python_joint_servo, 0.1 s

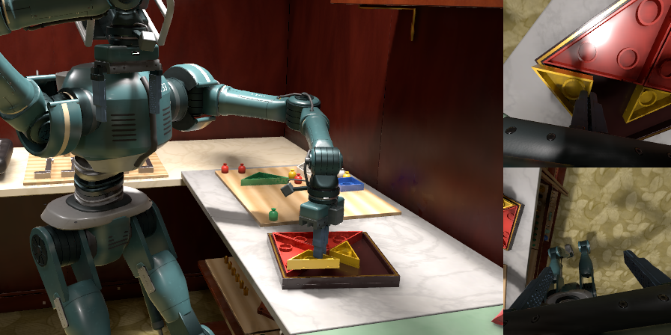R joints 153 46 -119 105 -46 100 -128, 355 -217 399, 0 0 -100, 0 -100 0, 110. L joints 87 26 -98 74 -90 79 -130, 552 143 67, 1 -1 -100, -4 100 -1, 2. Torso joints 369. Base. Camera 1242 -884 600, -63 73 -27, 75 66 3
right.servo_j([2.666, 0.800, -2.070, 1.831, -0.801, 1.742, -2.236])
right.gripper.move(0.110)
left.servo_j([1.518, 0.462, -1.712, 1.287, -1.568, 1.385, -2.273])
left.gripper.move(0.002)
torso.move(0.369)
base.move(0.000, 0.000, 0.000)

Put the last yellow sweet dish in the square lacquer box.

left.servo_j([1.518, 0.462, -1.713, 1.259, -1.558, 1.402, -2.302])
left.gripper.move(0.000)
